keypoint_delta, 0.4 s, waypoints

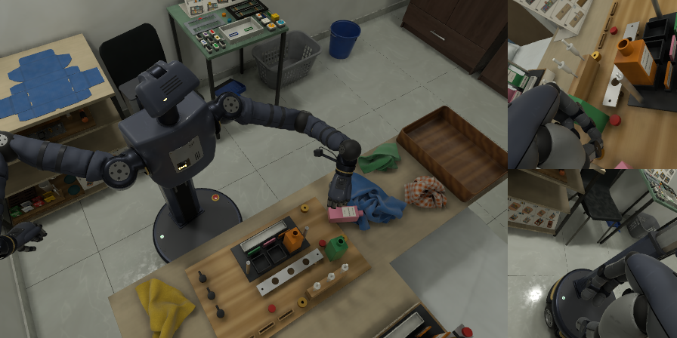R -705 1036 388, 0 100 0, 6 0 100, 20, tips 14 29 124, 23 65 125, 6 64 125, -10 40 66, -21 39 60. L 297 1072 561, 2 100 -1, 26 0 96, 0, tips 16 -43 120, 17 -52 121, 6 -44 69, -9 -40 61, -21 -39 55. Base. Camera 2056, 1 83 55, 100 -1 0

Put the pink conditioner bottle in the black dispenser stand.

R500500500499500500499500500 L487459493506500497499500499t500503504i498493504m500500506r499500506l500500504 B500500500
